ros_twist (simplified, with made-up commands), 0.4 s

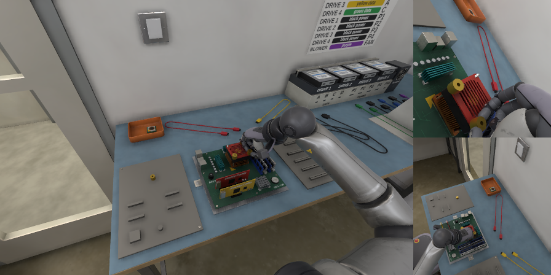R 394 -354 57, 0 0 -100, 100 3 0, 4, tips 14 26 90, 16 50 91, 5 36 61, -8 34 55. Base. Head -30 42. Camera 123 -45 475, 64 -37 -67, -50 -87 0

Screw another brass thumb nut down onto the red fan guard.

twist: {linear: {x: -0.004, y: 0.000, z: -0.001}, angular: {x: 0.00, y: 0.00, z: -1.61}}
gripper: {position: 0.000}
thumb: {thumb_x: 0.001, thumb_y: 0.001, thumb_z: 0.001}
index: {index_x: 0.001, index_y: -0.004, index_z: 0.000}
middle: {middle_x: 0.000, middle_y: 0.000, middle_z: -0.007}
ring: {ring_x: 0.000, ring_y: 0.000, ring_z: -0.006}
cmd_vel: {linear: {x: 0.000, y: 0.000}, angular: {z: 0.000}}
head: {pan: 0.00, tilt: 0.00}
